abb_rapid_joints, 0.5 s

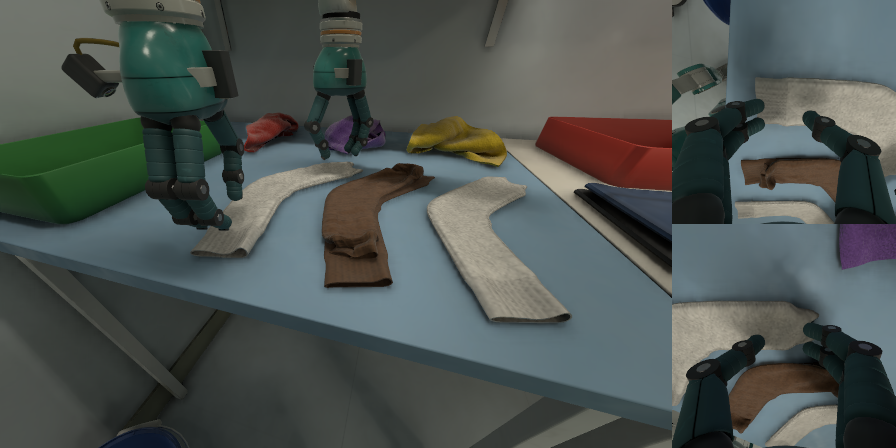R joints 97 55 -72 84 -93 85 -52, 574 -179 48, 0 0 -100, 22 -98 0, 41, tips 0 -30 145, 12 28 146, -12 28 147. L joints 97 39 -69 108 -100 92 66, 428 13 51, 1 0 -100, 92 -38 2, 41, tips 0 29 145, 12 -29 146, -12 -29 147. Torso joints 409. Base. Head -20 35. Camera 182 -30 174, 77 -28 -58, -34 -94 0
T_ROB_R: MoveAbsJ [97.2,54.8,-71.9,83.9,-92.7,84.7,-52.0], vmax, fine, tool0;
T_ROB_R: g_MoveTo 40.8;
T_ROB_R: Set_thumb [0.0,-29.5,145.2];
T_ROB_R: Set_index [11.5,28.4,146.4];
T_ROB_R: Set_middle [-11.5,28.4,146.5];
T_ROB_L: MoveAbsJ [97.0,38.9,-69.2,107.6,-99.9,92.2,65.9], vmax, fine, tool0;
T_ROB_L: g_MoveTo 40.7;
T_ROB_L: Set_thumb [0.0,29.0,145.3];
T_ROB_L: Set_index [11.5,-28.7,146.2];
T_ROB_L: Set_middle [-11.5,-28.9,146.5];
Set_torso [409.4];
Set_base [0.0,0.0,0.0];
Set_head [-20.0,35.5];

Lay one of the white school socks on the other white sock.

T_ROB_R: MoveAbsJ [95.4,53.0,-73.0,82.7,-94.8,82.7,-51.6], vmax, fine, tool0;
T_ROB_R: g_MoveTo 43.4;
T_ROB_R: Set_thumb [0.0,-30.9,145.4];
T_ROB_R: Set_index [11.5,29.4,146.7];
T_ROB_R: Set_middle [-11.5,29.5,146.8];
T_ROB_L: MoveAbsJ [94.9,37.7,-70.9,105.5,-102.4,90.3,64.7], vmax, fine, tool0;
T_ROB_L: g_MoveTo 43.8;
T_ROB_L: Set_thumb [0.0,30.5,145.6];
T_ROB_L: Set_index [11.5,-29.6,146.4];
T_ROB_L: Set_middle [-11.5,-30.0,146.7];
Set_base [0.2,0.0,0.0];
